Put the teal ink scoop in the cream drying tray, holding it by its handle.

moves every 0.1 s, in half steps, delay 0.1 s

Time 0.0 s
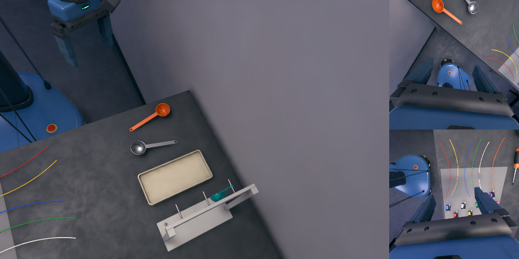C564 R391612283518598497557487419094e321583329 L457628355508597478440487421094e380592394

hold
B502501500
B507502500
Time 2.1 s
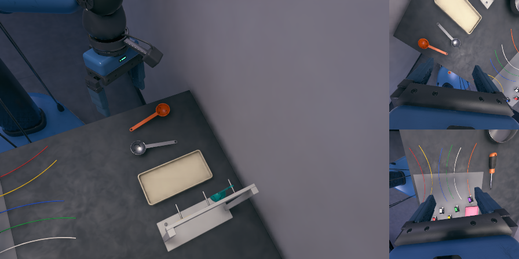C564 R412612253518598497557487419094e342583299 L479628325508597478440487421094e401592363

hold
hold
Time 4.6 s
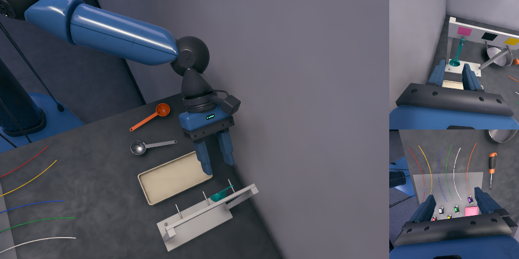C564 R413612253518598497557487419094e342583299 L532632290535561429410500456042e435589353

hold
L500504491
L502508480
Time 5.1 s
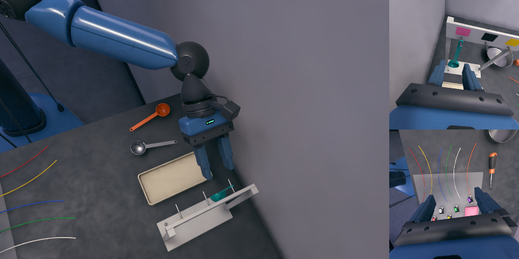C564 R413612253518598497557487419094e342583299 L532633287535561429410500456042e435589353

L511510471
L509510476
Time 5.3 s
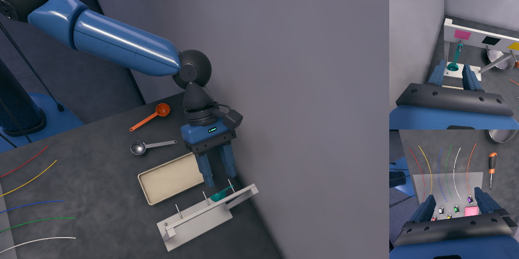C564 R413612253518598497557487419094e342583299 L533635283535561429410500456042e437588351

L507506482
L504504489
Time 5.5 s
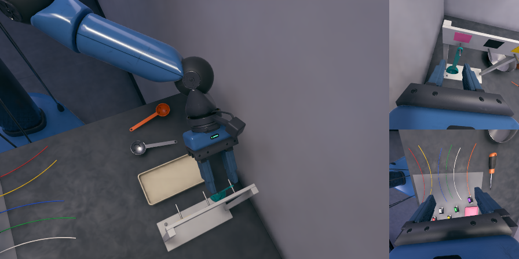C564 R413612253518598497557487419094e342583299 L535636281535561429410500456042e439587350

hold
hold
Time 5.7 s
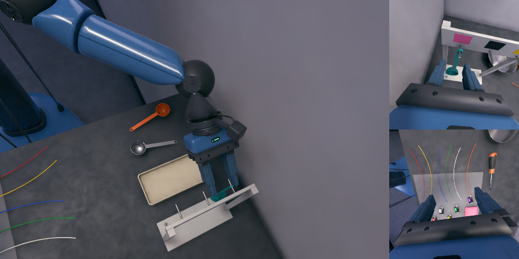C564 R413612253518598497557487419094e342583299 L535636280535561429410500456042e440587349

hold
L501498502500500500460
L500498500500500500460
L500500500500500500460
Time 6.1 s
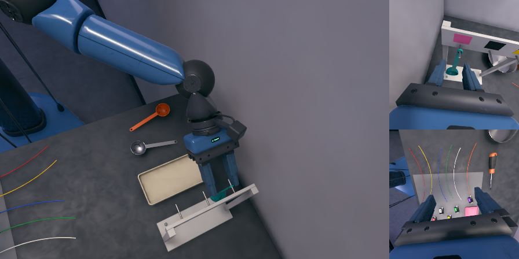C564 R413612253518598497557487419094e342583299 L535636280535561429410500456042e440587349

L498500501500500500460
hold
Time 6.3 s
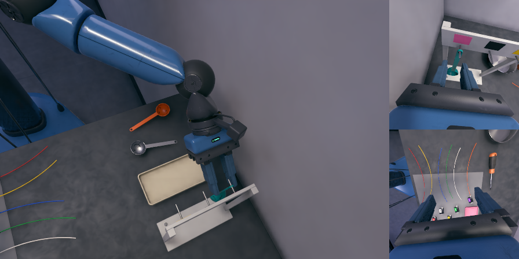C564 R413612253518598497557487419094e342583299 L535636280535561429410500456025e440587349

hold
hold
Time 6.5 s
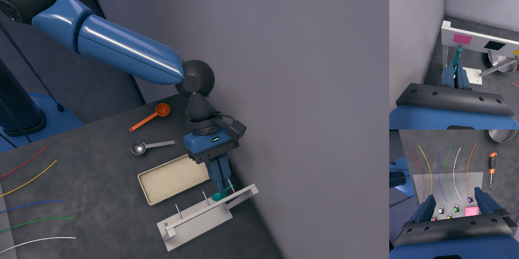C564 R413612253518598497557487419094e342583299 L535636280535561429410500456009e440587349

hold
L501498502
L498498505
L494496511
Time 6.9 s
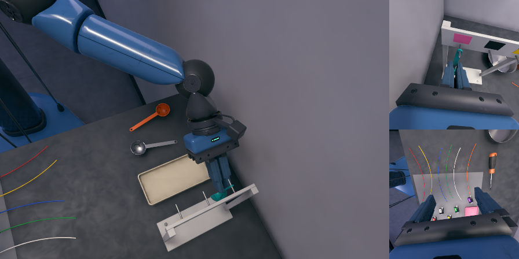C564 R413612253518598497557487419094e342583299 L535636280535561429410500456009e440587349

L489496520
L484494529501500497500
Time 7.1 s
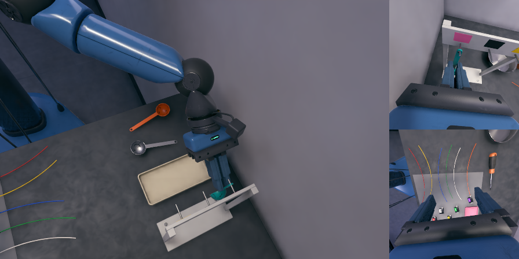C564 R413612253518598497557487419094e342583299 L534636281535561429410500456009e439587350

L481494537503500497500
L483494536507502491500
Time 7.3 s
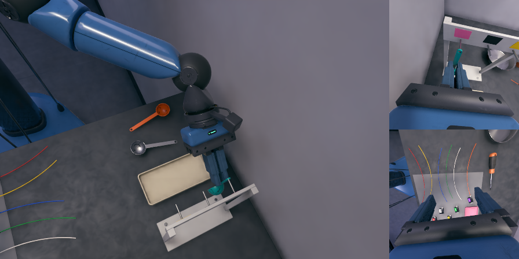C564 R413612253518598497557487419094e342583299 L533635284536561429410501456009e437588351

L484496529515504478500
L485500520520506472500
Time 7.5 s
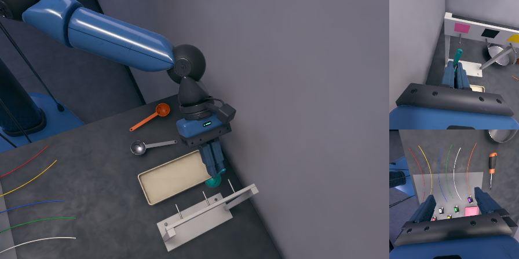C564 R413612253518598497557487419094e342583299 L531635288537561430410505456009e433589353

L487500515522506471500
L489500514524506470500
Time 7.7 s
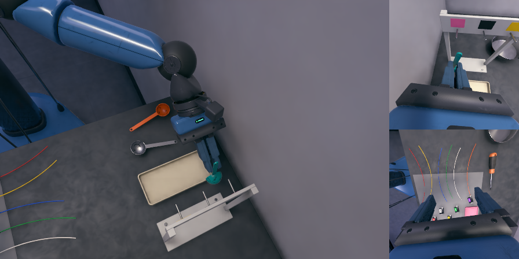C564 R413612253518598497557487419094e342583299 L529635291542562434410518459009e429591354

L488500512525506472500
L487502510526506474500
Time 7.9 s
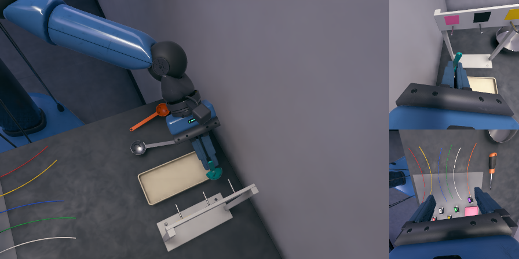C564 R413612253518598497557487419094e342583299 L528635292548563439412531463009e425591355

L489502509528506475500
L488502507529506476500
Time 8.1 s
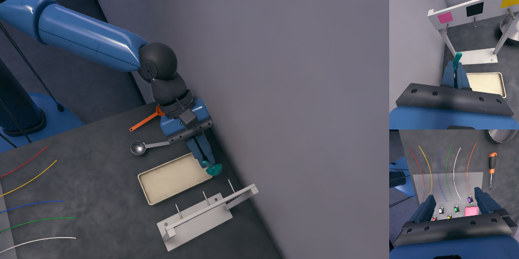C564 R413612253518598497557487419094e342583299 L526635293553564444415543469009e421592356

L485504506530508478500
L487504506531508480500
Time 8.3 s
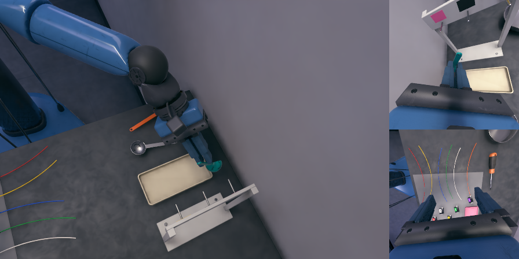C564 R413612253518598497557487419094e342583299 L525635294557565450419554477009e419592357

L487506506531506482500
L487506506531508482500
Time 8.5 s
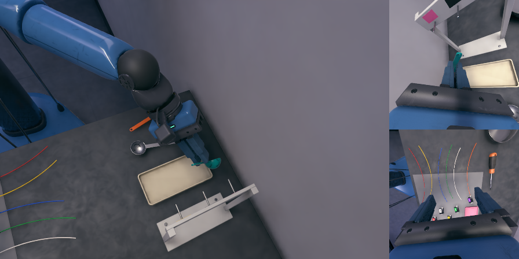C564 R413612253518598497557487419094e342583299 L524636295561566456423562486009e417592357

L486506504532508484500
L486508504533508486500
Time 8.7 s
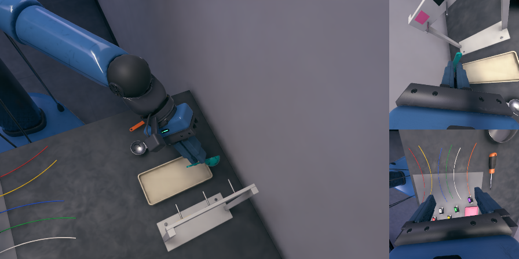C564 R413612253518598497557487419094e342583299 L522636296564566462427569497009e415592358

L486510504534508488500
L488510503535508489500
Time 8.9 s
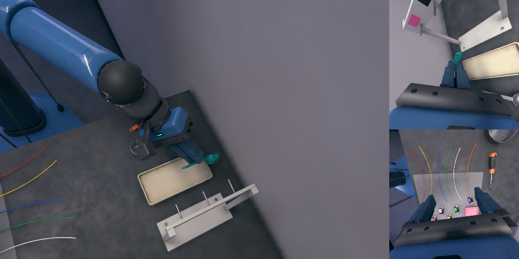C564 R413612253518598497557487419094e342583299 L521637296567567468431572508009e414592358

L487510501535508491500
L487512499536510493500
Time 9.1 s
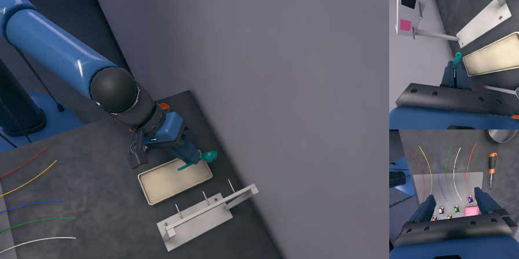C564 R413612253518598497557487419094e342583299 L519638296569568475435573520009e414592358

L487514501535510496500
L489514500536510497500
